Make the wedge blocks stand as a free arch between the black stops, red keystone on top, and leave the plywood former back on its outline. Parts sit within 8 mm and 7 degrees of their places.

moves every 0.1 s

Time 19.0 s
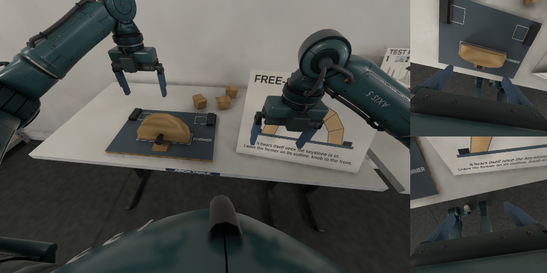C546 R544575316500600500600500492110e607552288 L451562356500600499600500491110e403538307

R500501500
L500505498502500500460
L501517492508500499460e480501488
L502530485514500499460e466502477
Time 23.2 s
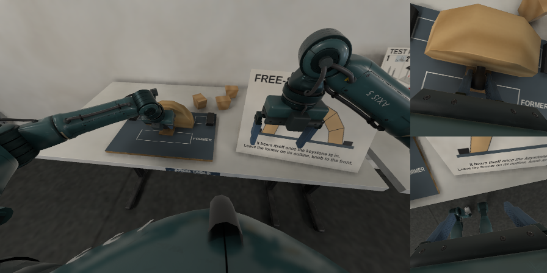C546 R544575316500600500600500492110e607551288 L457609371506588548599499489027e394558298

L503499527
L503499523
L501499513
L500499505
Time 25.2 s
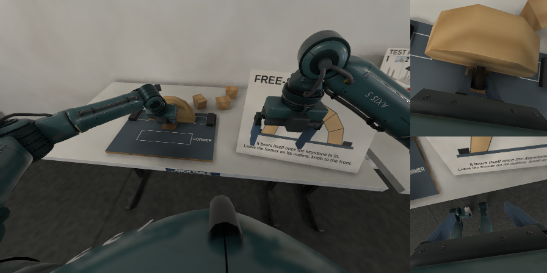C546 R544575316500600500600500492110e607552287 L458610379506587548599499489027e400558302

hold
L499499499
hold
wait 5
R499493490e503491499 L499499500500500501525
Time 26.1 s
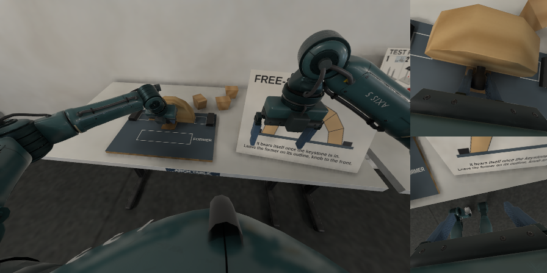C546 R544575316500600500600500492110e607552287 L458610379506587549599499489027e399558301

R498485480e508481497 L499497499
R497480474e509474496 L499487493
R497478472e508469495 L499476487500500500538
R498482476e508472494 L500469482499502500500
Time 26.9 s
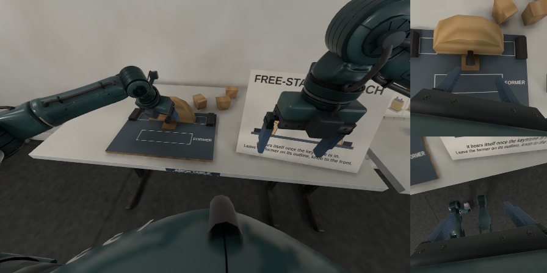C546 R543564301500600500600500492110e612535284 L463591363517589543593500463078e391550297

L532482471496541503500
L538488493496542503500
L541493515497540503500
L541497528498537503500
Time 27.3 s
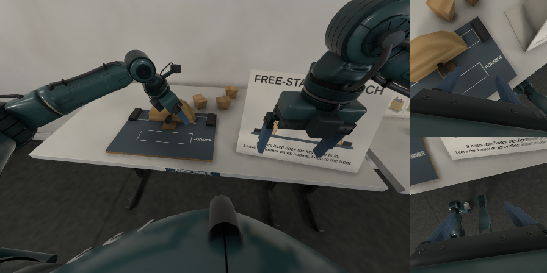C546 R543564301500600500600500492110e612535284 L476586358533591525560500420078e400548304

L535500531499531503500
L526500526499523503500
L517500517500515502500
L508500508501508501500
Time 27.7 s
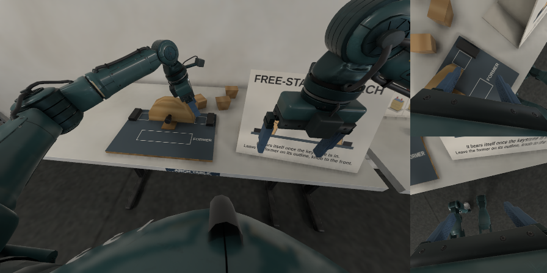C546 R543564301500600500600500492110e612535284 L489585369536593508523499403078e418547313

L502501503501502500500
hold
hold
hold
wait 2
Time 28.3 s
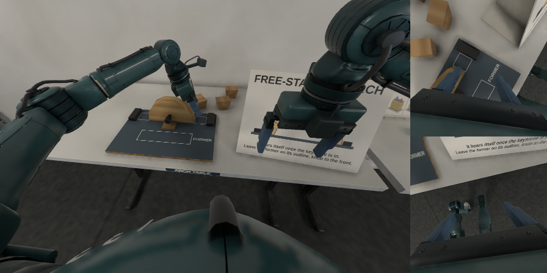C546 R543564301500600500600500492110e612535284 L491585371536593507519500402078e419547314

L499501500
hold
hold
hold
B504500500
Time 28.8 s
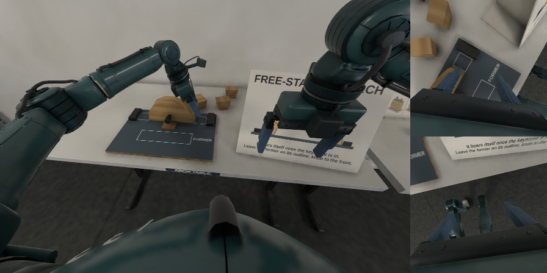C546 R543564301500600500600500492110e612535284 L490586371536593507519500402078e419547313

B514500500
B529500500
B542500499
B552500499
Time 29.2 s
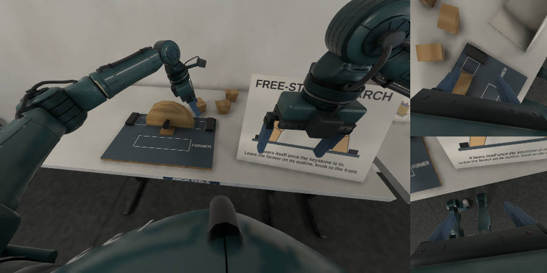C546 R543564301500600500600500492110e612535284 L490586371536593507519500402078e419547314

B557500499
B558500499
B553500499
B546500500
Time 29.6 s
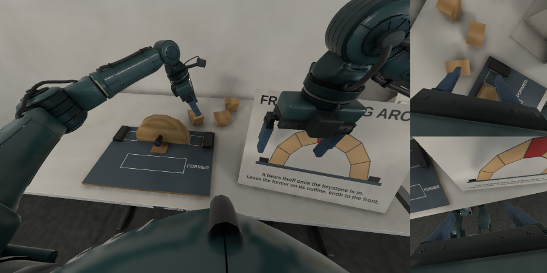C546 R543564301500600500600500492110e612535284 L490586371536593507519500402078e419547313

B535500500
L500499500 B520500500
hold
hold
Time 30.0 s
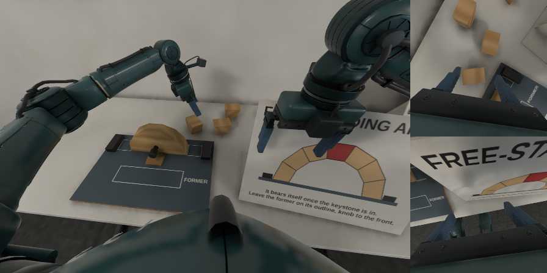C546 R543564301500600500600500492110e612535284 L490586371536593507519500402078e419547313

hold
hold
hold
hold
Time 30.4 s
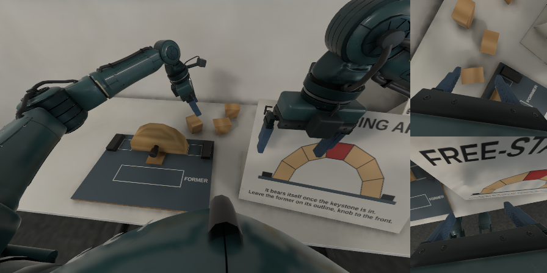C546 R543564301500600500600500492110e612535284 L490586371536593507519500402078e419547314

L512507499
L526515499500501500500
L537521498
L540522498500501500500
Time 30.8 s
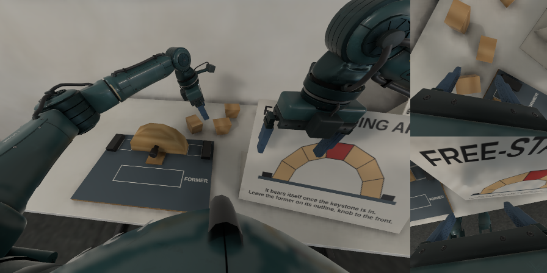C546 R543564301500600500600500492110e612535284 L498590370536593507518500402078e426549315

L533518498
L523513499
L511506500
hold
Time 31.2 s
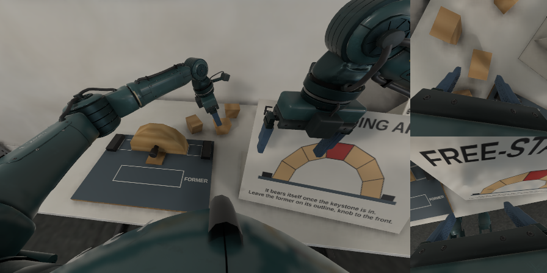C546 R543564301500600500600500492110e612535284 L511597370536593506517500402078e435552316

hold
hold
hold
L500499499
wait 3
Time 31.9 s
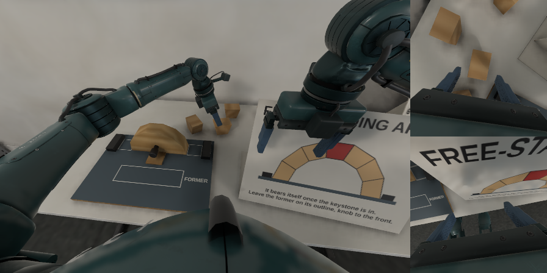C546 R543564301500600500600500492110e612535284 L511597370537593506517500402078e435552316

L505512500500500500490
L511524501
L513529501
L512527501
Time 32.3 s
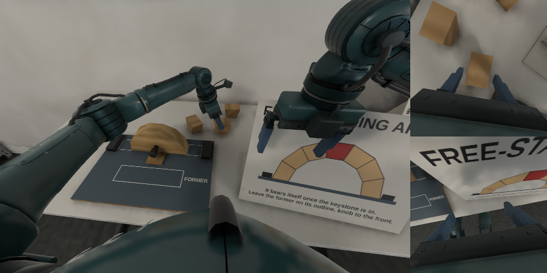C546 R543564301500600500600500492110e612535284 L514605370537593506517500402068e439555316

L510524501501500499500e510509498
L508520502e509505499
L504512501
hold
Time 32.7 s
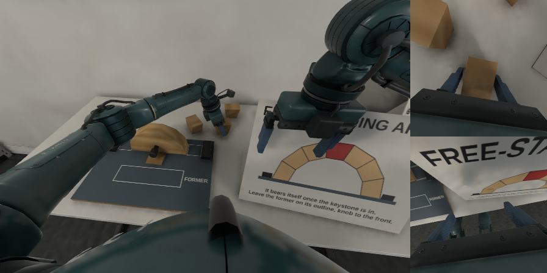C546 R543564301500600500600500492110e612535284 L518614370537593507517500402068e443558315

L500500500
L500500500500500500460
L500500500500500500460
L500500500500500500460
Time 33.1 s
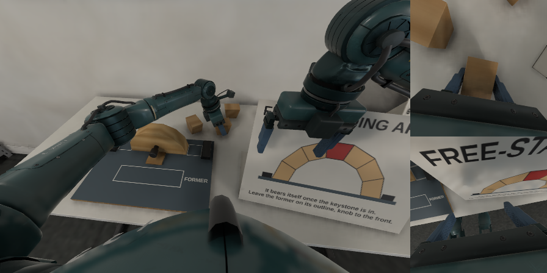C546 R543564301500600500600500492110e612535284 L518614370537592507517500402053e443558315

L500500500500500500460
L500500500500500500490
L500500500500500500490
L500500500500500500490
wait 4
L500487500
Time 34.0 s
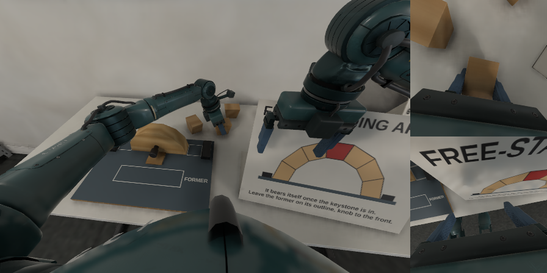C546 R543564301500600500600500492110e612535284 L518613370537593507517500402050e443558315

L500472500
L500459500
L500451500
L501443500
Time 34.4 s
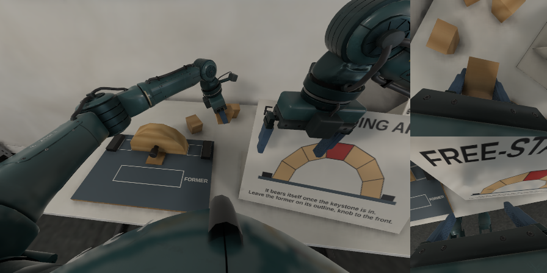C546 R543564301500600500600500492110e612535284 L518595370537593507517500402050e442551316

L499439499499498501500
L490439498499492504500e497463503
L479445496498484507500
L465465493495474511500
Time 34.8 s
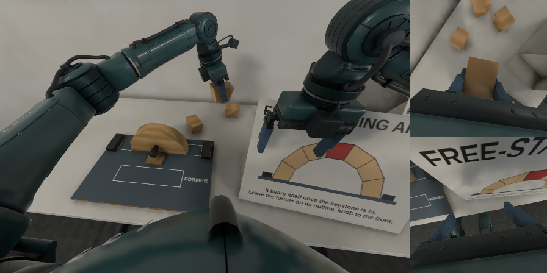C546 R543564301500600500600500492110e612535284 L513572370531595510530500405050e440537318

L455486491493466514500
L450497490490462514500
L449500488488461513500
L450501486486461512500e485493498
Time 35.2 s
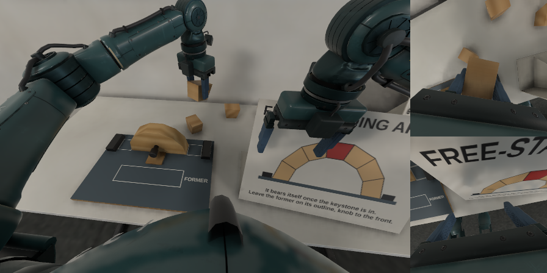C546 R543564301500600500600500492110e612535284 L490568364504600504579500439050e432532317

L451502485484461510500e483488497
L452501485483461507500e478481494
L453500485482461505500e477483493
L455499485481462502500e474499493
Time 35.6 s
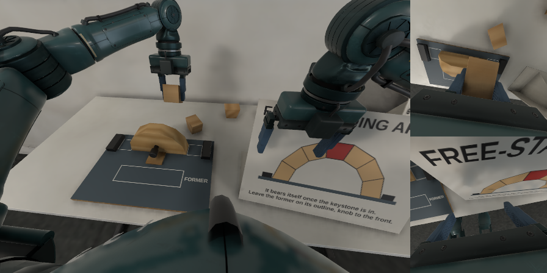C546 R543564301500600500600500492110e612535284 L470568358499597478600500493050e423525314

L457499485481462499500e469508491
L457500486482461497500
L459498487483462495500
L460498488484462492500
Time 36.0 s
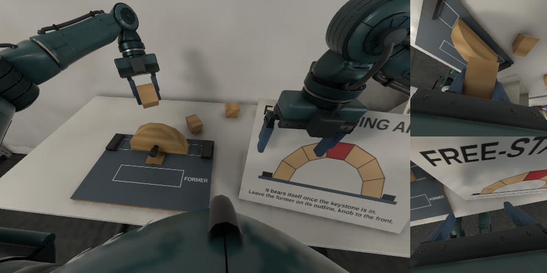C546 R543564301500600500600500492110e612535284 L452567351524588459587500549050e408529309

L461498489485462489500
L461497491487462487500
L461498492489463486500
L461501494491463485500e454512453
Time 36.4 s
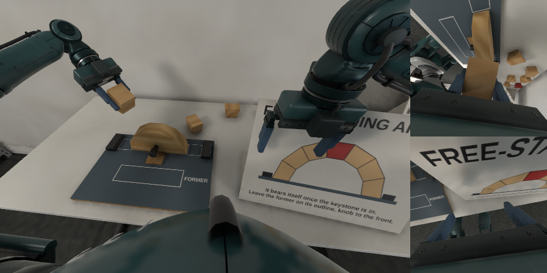C546 R543564301500600500600500492110e612535284 L434566347562572469545500589050e387537294

L462508496493464484500e459510449
L469528497496472487500
L480549498498482492500
L491559500499491496500
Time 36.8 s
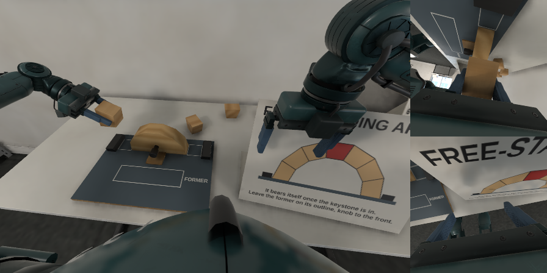C546 R543564301500600500600500492110e612535284 L423581346581558492510501600050e374543276

L497559500
L500548500
L500533500
L500516500
